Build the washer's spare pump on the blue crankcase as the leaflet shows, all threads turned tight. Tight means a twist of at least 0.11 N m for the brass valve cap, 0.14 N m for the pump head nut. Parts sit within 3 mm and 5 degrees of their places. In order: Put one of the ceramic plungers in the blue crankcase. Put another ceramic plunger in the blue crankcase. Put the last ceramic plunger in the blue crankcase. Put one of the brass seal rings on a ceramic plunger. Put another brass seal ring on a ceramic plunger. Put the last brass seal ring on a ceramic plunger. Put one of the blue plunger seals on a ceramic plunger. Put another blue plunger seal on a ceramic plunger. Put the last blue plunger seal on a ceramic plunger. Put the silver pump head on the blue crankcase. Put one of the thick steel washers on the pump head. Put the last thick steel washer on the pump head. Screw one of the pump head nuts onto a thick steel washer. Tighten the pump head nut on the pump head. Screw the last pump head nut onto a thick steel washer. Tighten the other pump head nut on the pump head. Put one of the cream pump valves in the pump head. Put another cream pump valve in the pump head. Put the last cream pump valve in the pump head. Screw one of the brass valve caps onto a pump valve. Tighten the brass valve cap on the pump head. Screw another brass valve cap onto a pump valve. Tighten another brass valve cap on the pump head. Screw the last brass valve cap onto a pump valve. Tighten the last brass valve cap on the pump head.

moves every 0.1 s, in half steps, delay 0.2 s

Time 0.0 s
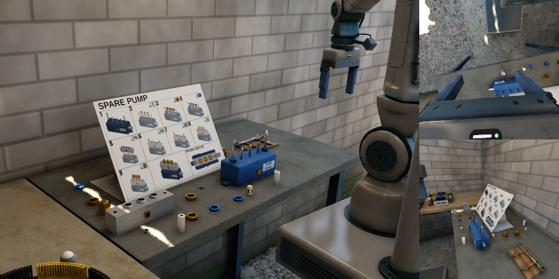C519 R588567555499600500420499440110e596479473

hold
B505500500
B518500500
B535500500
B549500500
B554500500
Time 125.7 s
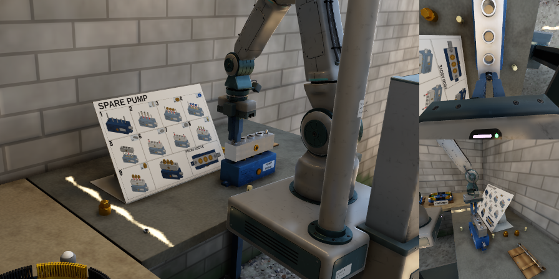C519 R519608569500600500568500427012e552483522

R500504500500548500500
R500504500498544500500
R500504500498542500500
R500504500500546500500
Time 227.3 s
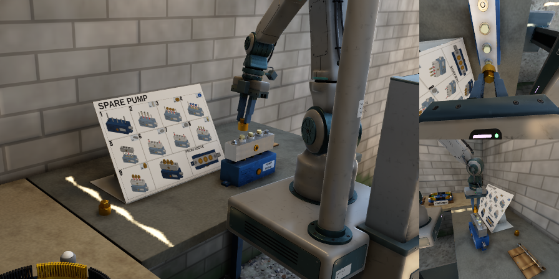C519 R525595575485598485570500428019e562482522

R500512500
R500524498
R500532498
R500530500
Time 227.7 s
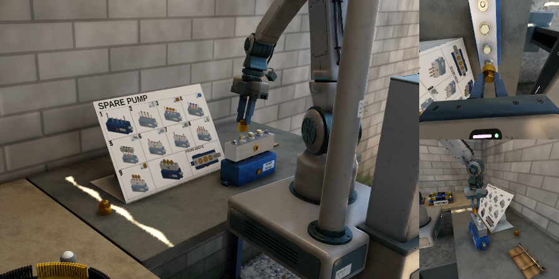C519 R525596575485598485570500428019e562482523

R500526500502500500500
R500522500
R500512500
hold
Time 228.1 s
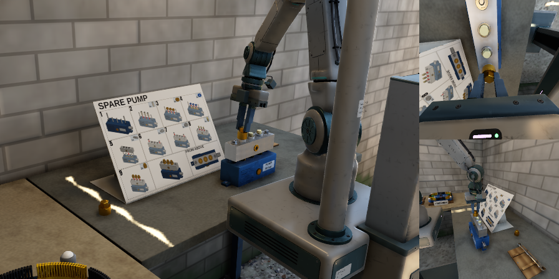C519 R525602575485598486570500428019e561483527

hold
R500502500500500500510
R500500500500500500509
R500500500502500496500
R500498500506500494500
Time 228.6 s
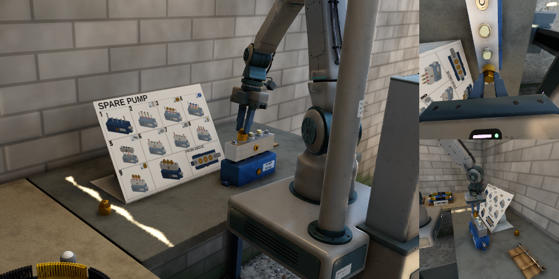C519 R525603575485598486570500428021e561483527

R500498500512500489500
R502498500513500485500
R500498500513500485500
R500498502513500485500
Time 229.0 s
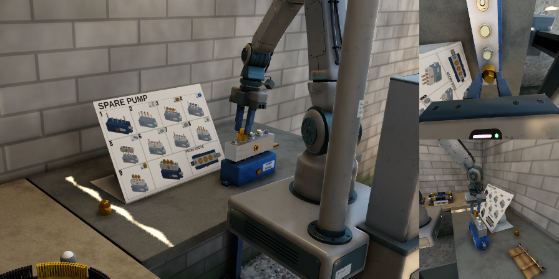C519 R525603575489599490570500428028e560483526

R500500502512500489500
R500500500508500492500
R500500500504500496500
hold
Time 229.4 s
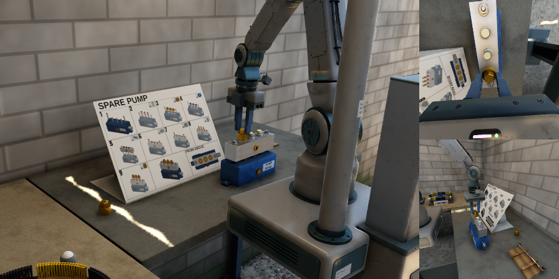C519 R525602575498600499570500428028e559482523

hold
R500500498500464500500
R500500500500428500500
R500500500500398500500
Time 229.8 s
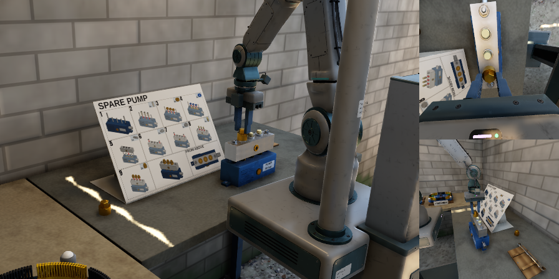C519 R526602575500600500570500428028e558482522

R500500500500390500500
R500500500500392500500
R500500500500406500500
R500500500500442500500
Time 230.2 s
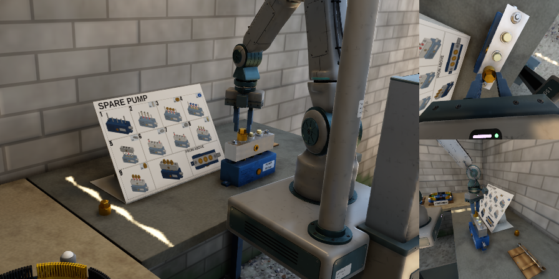C519 R525602575500600501598500481028e560482523

R500500500500476500500
hold
hold
R500500500500502500481
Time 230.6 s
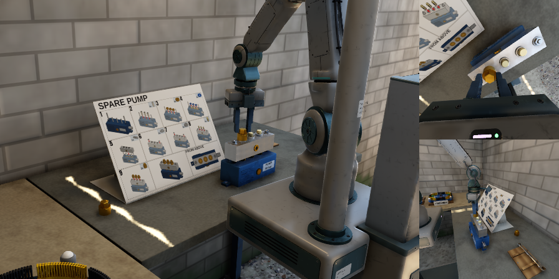C519 R525602575500600501597500525028e560482523

hold
R500500500
hold
R500500500500506500500
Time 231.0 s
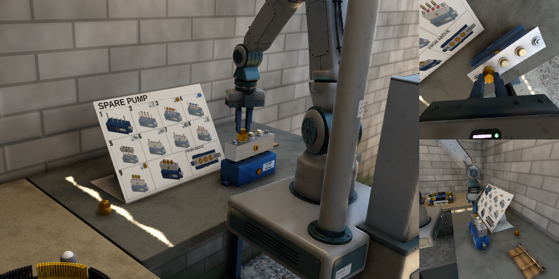C519 R526602575500600501597500524019e560482523

R500500500500538500500
R500500500500576500500
R500500500500606500500
R500500500500620500500
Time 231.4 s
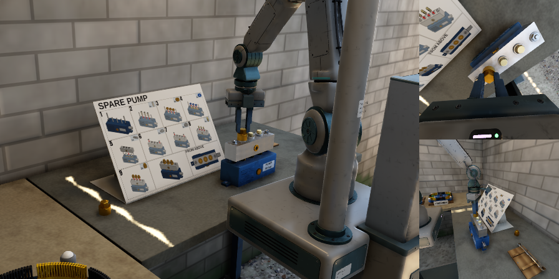C519 R526602575500600501600500509019e560482523

R500500500500624500500
R500500500500626500500
R500500500500626500500
R500500500500626502500
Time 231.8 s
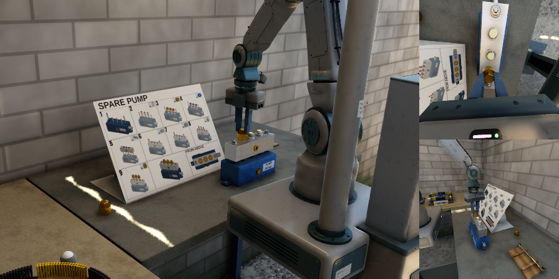C519 R526602575500600500575500434019e559482523

R500500500500626502500
R500500500502626500500
R500500500502626500500
R500500500502626500500
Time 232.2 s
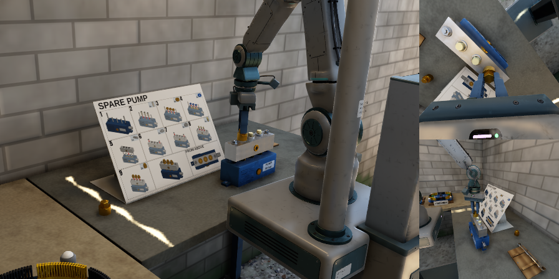C519 R526603575500600500498500400019e557482522

R500500500502626500500
R500500500502620500500
R500500500502594500500
R500500500502564500500
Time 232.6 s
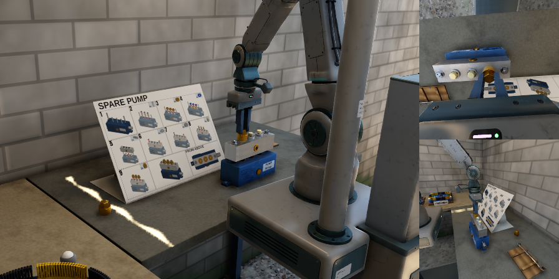C519 R526603575500600500423500437019e556482521

R500500500502546500500
R500500500502542500500
R500500500500540500500
R500500500500546500500
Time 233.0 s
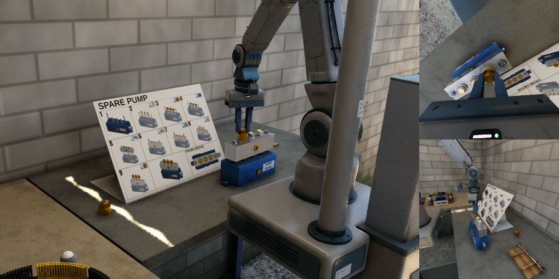C519 R526603575500600500403500477019e555482520

R500500500502572500500
R500500500502602502500
R500500500502622502500
R500498500502626502500
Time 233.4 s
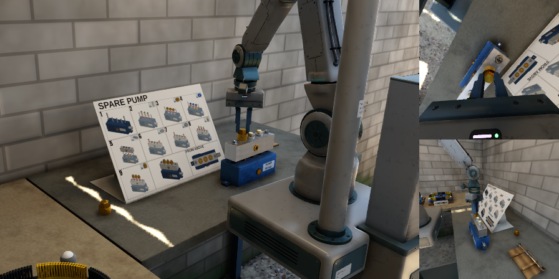C519 R526603575500600500402500518019e554482520

R500498500500626502500
R500498500502626502500
R500498500502626500500
R500498500502620500500
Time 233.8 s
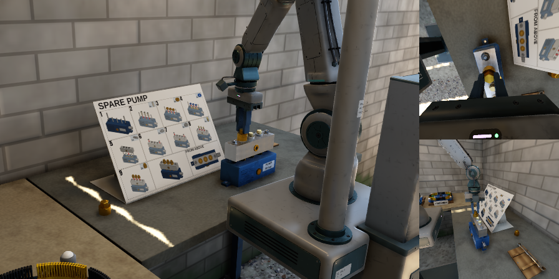C519 R526603575500600500449500586019e552482519

R500498500502594500500
R500498500502564500500
R500498500502546500500
R500498500502542500500
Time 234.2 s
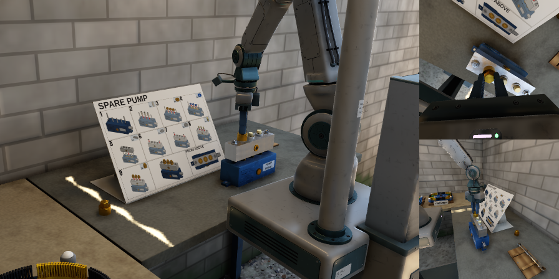C519 R526603575500600500520500598019e550483518

R500498500502540500500
R500498500502546500500
R500498500502572500500
R500498500502598500500
